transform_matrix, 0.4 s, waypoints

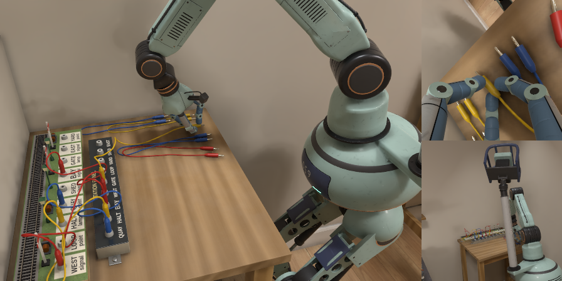R 325 -198 25, -44 -14 -89, 85 27 -46, 15, tips 0 -18 146, 11 6 147, -14 8 147. Base. Camera 557 744 612, -24 -80 -55, -96 29 0
matrix: -0.302 0.846 -0.440 0.325 0.953 0.268 -0.139 -0.198 0.000 -0.461 -0.887 0.025; gripper: 0.015; thumb: 0.000 -0.018 0.146; index: 0.011 0.006 0.147; middle: -0.014 0.008 0.147
base: 0.000 0.000 0.000

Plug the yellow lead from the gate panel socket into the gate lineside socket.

matrix: -0.303 0.935 -0.186 0.319 0.953 0.297 -0.060 -0.201 0.000 -0.195 -0.981 0.046; gripper: 0.010; thumb: 0.000 -0.011 0.147; index: 0.011 0.006 0.146; middle: -0.013 0.008 0.147
